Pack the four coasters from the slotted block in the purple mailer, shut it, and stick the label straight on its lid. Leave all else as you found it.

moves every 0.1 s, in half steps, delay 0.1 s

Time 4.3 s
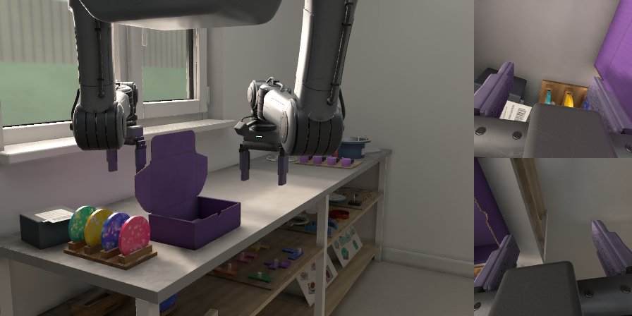C510 R518565534500600500587500450094e532521445 L423567570500600500587500450094e432524481

hold
R500494500 L500494500
R500480500e500482500 L500480500e500482500
R500464500e500464500 L500464500e500464500
R499456502e500456500 L499456502e500456500
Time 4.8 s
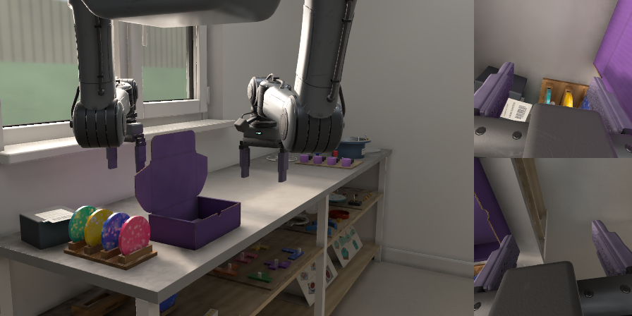C510 R518560534500600500587500450094e532517445 L423562570500600500587500450094e432520481

R500458500e500458500 L500458500e500458500
R500466500e500460500 L500466500e500460500
R500482500e501474498 L500482500e501474498
hold
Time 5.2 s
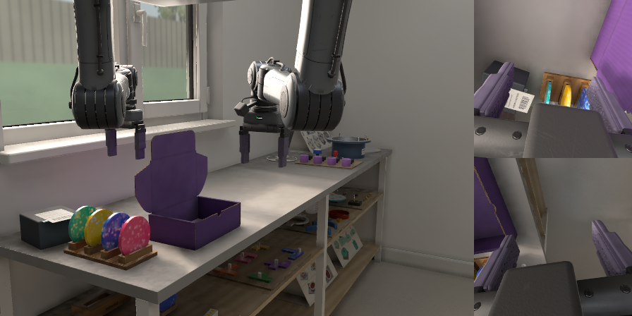C510 R518553534500600500587500450094e532509445 L423555570500600500587500450094e432512481

L501500498
hold
hold
hold
B501499502
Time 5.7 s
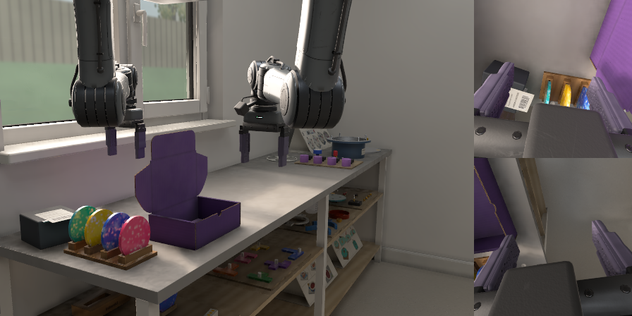C510 R518553534500600500587500450094e532509445 L423555570500600500587500450094e432512481

B502497507
B503494514
B505491521
B507487528
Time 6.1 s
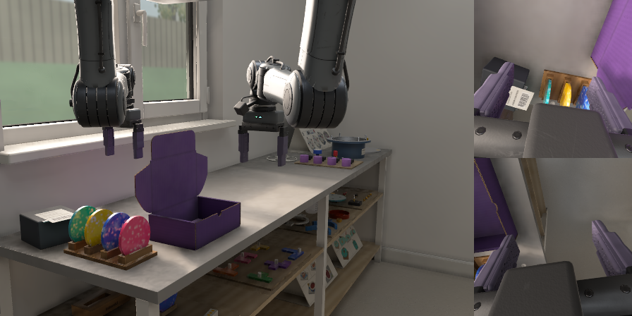C510 R517553535500600500589500454094e535509447 L421555568500600500588500453094e434512479

B509485534
B511482540
B513480545
B514478551
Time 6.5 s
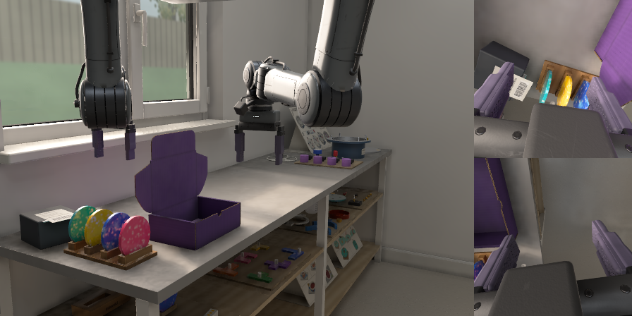C510 R514553540500600500594500466094e543509454 L415555559500600500594500466094e439512474

B515476556
B517473561
B518472565
B519470569
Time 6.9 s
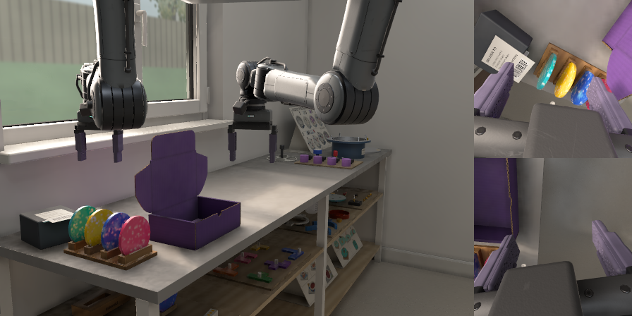C510 R510553546500600500598500482094e554509467 L409555548500600500598500482094e448512467

B520469573
B522467576
B523466578
B523466580
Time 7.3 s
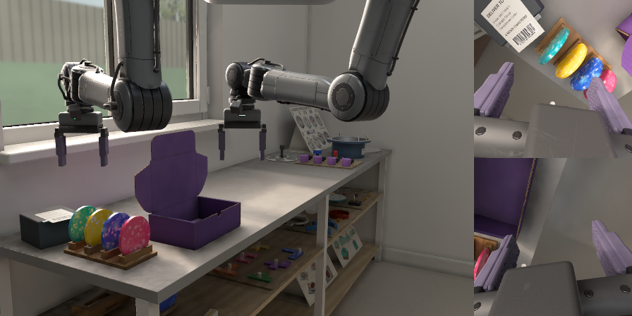C510 R503553552500600500600500506094e564509486 L404555530500600500600500505094e460512461

B523465582
L498500499 B523465583
B524464583
B524465582
